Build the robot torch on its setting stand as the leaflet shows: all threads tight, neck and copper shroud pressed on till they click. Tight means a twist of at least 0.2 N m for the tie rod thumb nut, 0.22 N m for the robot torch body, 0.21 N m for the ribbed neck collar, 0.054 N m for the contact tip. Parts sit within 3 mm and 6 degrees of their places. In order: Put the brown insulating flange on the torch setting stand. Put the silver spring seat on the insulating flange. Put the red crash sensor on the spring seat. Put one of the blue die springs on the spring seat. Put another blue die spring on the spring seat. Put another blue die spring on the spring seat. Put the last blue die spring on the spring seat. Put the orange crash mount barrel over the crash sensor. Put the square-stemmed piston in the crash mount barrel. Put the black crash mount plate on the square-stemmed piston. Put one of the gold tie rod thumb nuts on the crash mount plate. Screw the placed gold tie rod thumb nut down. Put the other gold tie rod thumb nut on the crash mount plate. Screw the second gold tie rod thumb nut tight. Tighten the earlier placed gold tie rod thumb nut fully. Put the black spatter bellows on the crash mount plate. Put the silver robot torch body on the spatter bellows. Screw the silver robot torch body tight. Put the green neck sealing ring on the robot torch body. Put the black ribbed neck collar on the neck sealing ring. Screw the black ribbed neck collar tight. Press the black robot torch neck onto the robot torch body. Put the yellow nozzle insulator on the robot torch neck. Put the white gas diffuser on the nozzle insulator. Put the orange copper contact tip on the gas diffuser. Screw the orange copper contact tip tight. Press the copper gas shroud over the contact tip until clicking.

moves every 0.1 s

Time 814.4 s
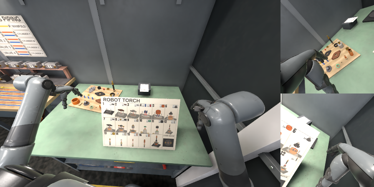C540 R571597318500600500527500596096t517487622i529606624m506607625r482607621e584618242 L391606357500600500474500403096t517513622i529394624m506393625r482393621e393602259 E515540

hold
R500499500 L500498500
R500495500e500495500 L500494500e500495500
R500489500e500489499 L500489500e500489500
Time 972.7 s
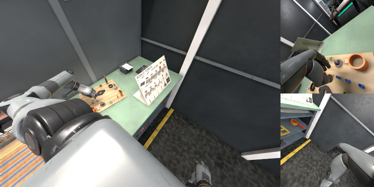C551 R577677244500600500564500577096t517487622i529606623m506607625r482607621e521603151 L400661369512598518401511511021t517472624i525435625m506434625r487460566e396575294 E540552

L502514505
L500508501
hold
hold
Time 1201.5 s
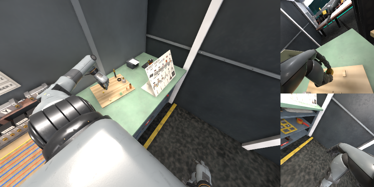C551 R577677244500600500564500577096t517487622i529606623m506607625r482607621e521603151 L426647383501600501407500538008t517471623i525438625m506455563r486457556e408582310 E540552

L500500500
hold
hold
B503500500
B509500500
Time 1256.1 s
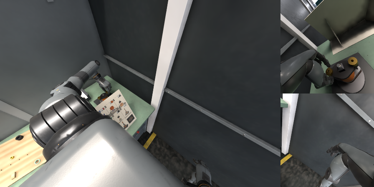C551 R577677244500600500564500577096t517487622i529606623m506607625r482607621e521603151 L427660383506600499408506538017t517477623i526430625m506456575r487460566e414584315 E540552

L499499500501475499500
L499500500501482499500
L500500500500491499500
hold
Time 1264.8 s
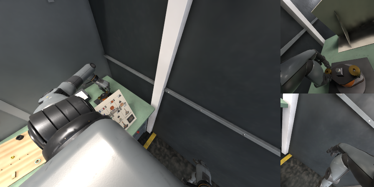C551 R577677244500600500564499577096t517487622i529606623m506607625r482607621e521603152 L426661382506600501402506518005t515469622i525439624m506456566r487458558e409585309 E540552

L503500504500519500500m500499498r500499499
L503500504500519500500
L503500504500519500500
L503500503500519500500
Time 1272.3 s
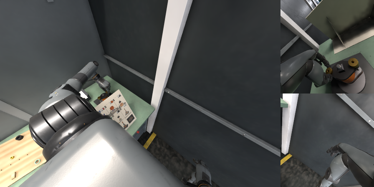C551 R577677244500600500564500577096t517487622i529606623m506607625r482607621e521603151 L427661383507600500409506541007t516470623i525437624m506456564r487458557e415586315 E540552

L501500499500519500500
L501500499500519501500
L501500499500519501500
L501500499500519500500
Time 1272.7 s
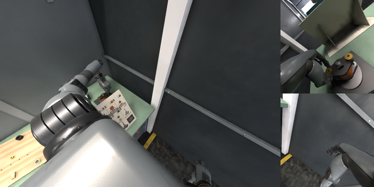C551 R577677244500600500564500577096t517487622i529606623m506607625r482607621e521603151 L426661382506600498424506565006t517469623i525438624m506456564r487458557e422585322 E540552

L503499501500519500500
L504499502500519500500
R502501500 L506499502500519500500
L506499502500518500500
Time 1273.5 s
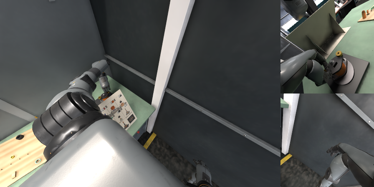C551 R578677243501600500564499577096t517487622i529606623m506607625r482607621e523602151 L426661382504600495454506589000t520462621i523456618m506455563r486457556e432583328 E540552

Lt501474488i499513492
Lt502473487i499514491
L503498499500500500500t502472487i499515491 B500500500
Lt502471487
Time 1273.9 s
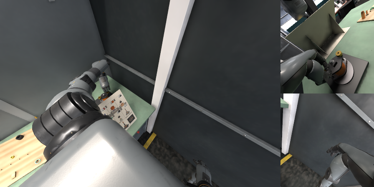C551 R578677243501600500564499577096t517487622i529606623m506607625r482607621e522602151 L425661382503600495455506589000t518461621i523456618m506455563r486457556e432583328 E540552

hold
Lt504471486i499516490
L505499499i499517489
Lt504470485
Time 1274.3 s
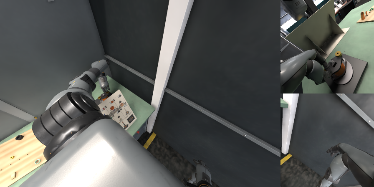C551 R577677243501600500564500577096t517487622i529606623m506607625r482607621e522602150 L424660382503600495455506589000t516461622i523457619m506455563r486457556e431583328 E540552

Lt505471485
Lt505471485i499516489
L502499499500500500500t505472485i499515489
hold
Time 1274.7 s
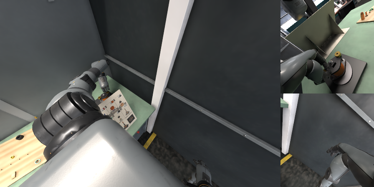C551 R577677243500600500564500577096t517487622i529606623m506607625r482607621e522602150 L424660382502600495455506589000t513460621i523457619m506455563r486457556e431583328 E540552

Lt506474486i499514490
Li499513490
Lt505476487i499512491
Lt504483491i500505495m500501502r500501502
Lt502502499i501487504m500501507r500502506
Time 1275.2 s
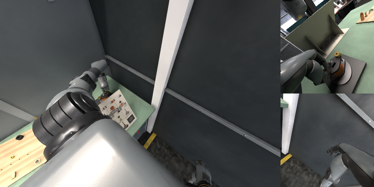C551 R577677243500600500564500577096t517487622i529606623m506607625r482607621e522602150 L423661382502600494455506589000t512460620i523457618m506455564r486457557e432583328 E540552

Lt500519502i502472507r500502506
Lt500522503i503471508m500500506r500501506
Lt501518503i502482504m500500506r500501505
Lt502506501i501495501
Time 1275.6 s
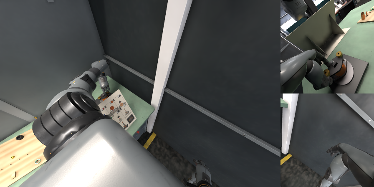C551 R577677244500600500564500577096t517487622i529606623m506607625r482607621e521602151 L424660382502600495455506589022t514480623i526428626m506456572r487460565e430583329 E540552

Lt501499500i500500499r500500502
L499500500t501497500i500502499
Li500503499
Lt501498500i500503500
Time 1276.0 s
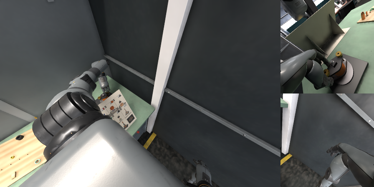C551 R577677244500600500564500577096t517487622i529606623m506607625r482607621e521602151 L424660382502600495455506589020t515479623i526429625m506456575r487460566e431583328 E540552

Li500503500
Li500502500
Li500502500
Li500501500
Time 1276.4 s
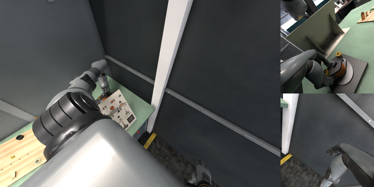C551 R577677244500600500564500577096t517487622i529606623m506607625r482607621e521602151 L424660382502600495455506589017t516478623i525433625m506456575r487460567e431583328 E540552

Lt501499500
hold
L501500500500498500500i500499500
L507501501501489498500
L513502502501478498500i500498500
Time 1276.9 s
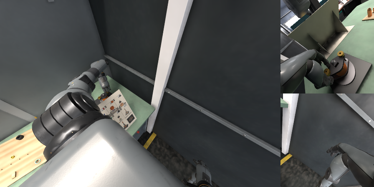C551 R577677244500600500564500577096t517487622i529606623m506607625r482607621e521602151 L426661382504600496445506583017t517477623i525432625m506456575r487460567e429583327 E540552

L509501502501470499500
L503500501501465499500
L499499500500465499500
L498499500500468499500
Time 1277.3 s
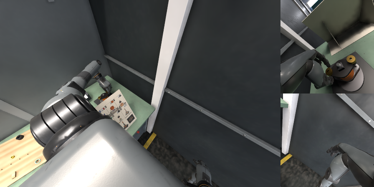C551 R577677244500600500564500577096t517487622i529606623m506607625r482607621e521603151 L427661383506600498412506546017t517477623i526431625m506456575r487460567e419586318 E540552

L499500500501475499500
L500500500501483499500
L501500500500491500500
L501500500500497500500
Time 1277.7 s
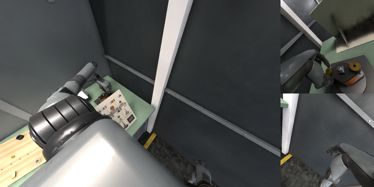C551 R577677244500600500564500577096t517487622i529606623m506607625r482607621e521603151 L427661383506600500404506526017t517477623i526431625m506456575r487460567e413588311 E540552

L500500500
hold
Lt500498500i500502500
Lt500495500i500504500
hold
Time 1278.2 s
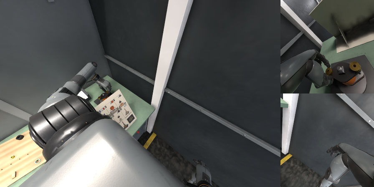C551 R577677244500600500564500577096t517487622i529606623m506607625r482607621e521602151 L427661383506600500404506526013t517474623i525434625m506456575r487460567e412588310 E540552

Lt500496500i500504500
Lt500497500i500504500
Lt500501500i500504500
Lt501495499i500505499
Lt502481494i499517493m500500497r500500498
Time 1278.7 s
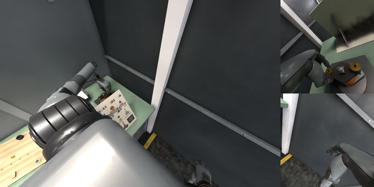C551 R577677244500600500564500577096t517487622i529606623m506607625r482607621e521602151 L427661383506600500404506526009t517472623i525437625m506456575r487460566e412588310 E540552

Lt504470488i498528486r500500497
Lt504468486i498530484m500500497r500500497
Lt505468487i498530485m500500497r500500497
Lm500500497r500500497
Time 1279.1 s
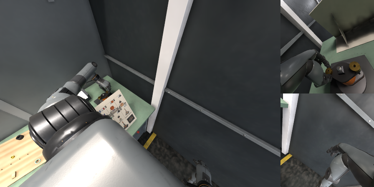C551 R577677244500600500564500577096t517487622i529606623m506607625r482607621e521602151 L427661383506600500404506526006t515469623i525438624m506456570r487460562e412588310 E540552

Lm500500497r500500497
Lm500500497r500500497
hold
Lm500500497r500499497
L500500501500504500500
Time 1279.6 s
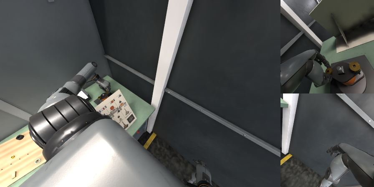C551 R577677244500600500564500577096t517487622i529606623m506607625r482607621e521602151 L427661383506600500404506526006t515469623i525438624m506456567r487459559e412588310 E540552

L501500500500511500500t507469487m500500497
L501500500500517500500i498531484m500499498r500499499
L501500500500519500500
L501500500500519500500
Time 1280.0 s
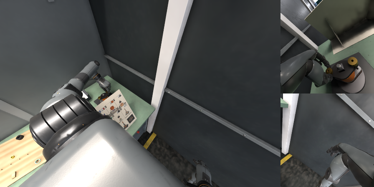C551 R577677244500600500564500577096t517487622i529606623m506607625r482607621e521602151 L427661383507600500411506545007t518470623i525438624m506455564r487458557e417587316 E540552

L501500499499519501500
L501500499499516501500
L500500499500511500500
L500500499500508500500
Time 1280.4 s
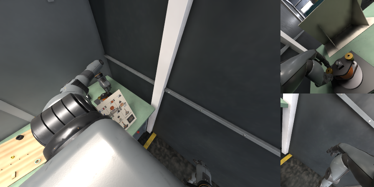C551 R577677243500600500564500577096t517487622i529606623m506607625r482607621e521602151 L427661383506600498423506564007t518470623i525438624m506455564r487458557e422585321 E540552

L500500499500507500500
L500500499499507500500
L500500499499507500500t502468486r500499500
L501500499500509500500
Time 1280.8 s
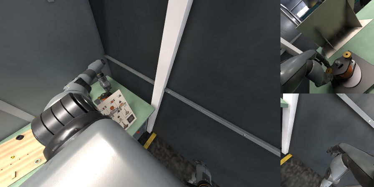C551 R577677244500600500564500577096t517487622i529606623m506607625r482607621e521602151 L427661383506600497430506571007t518470623i525438624m506455564r486458557e425585324 E540552

L501500499500514500500
L501500499500515500500
L501500500500512500500
L501500500500508500500
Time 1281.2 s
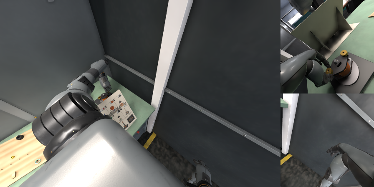C551 R577677244500600500564500577096t517487622i529606623m506607625r482607621e521602151 L427661383505600496444506583007t517470623i525438624m506455564r486457557e429584327 E540552

L501500499500507500500
L500500499500507500500
L500500500500499500500
hold
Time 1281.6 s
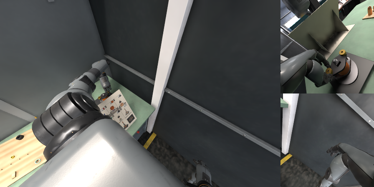C551 R577677244500600500564500577096t517487622i529606623m506607625r482607621e521602151 L427661383505600496448506585007t518470623i525438624m506455564r486457557e430584327 E540552

hold
hold
hold
L500500500500505500500
L500500500500511500500
